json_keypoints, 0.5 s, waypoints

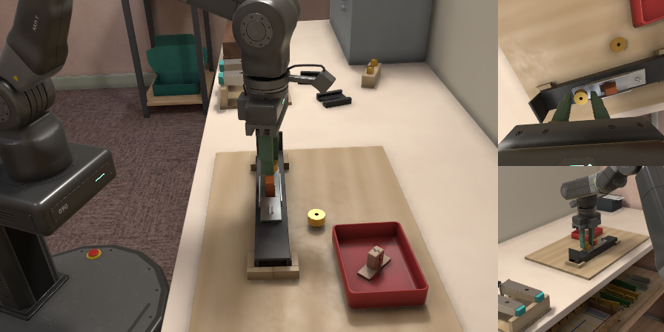R 647 -45 73, 0 0 -100, 15 -99 0, 35. Camera 889 -666 482, -35 77 -53, 92 38 -6
{"arm": {"points": [647.4, -44.8, 192.7, 643.2, -17.8, 72.7, 651.6, -72.0, 72.7]}}

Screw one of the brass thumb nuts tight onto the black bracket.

{"arm": {"points": [647.3, -45.0, 192.4, 644.8, -35.4, 72.4, 649.5, -54.8, 72.4]}}
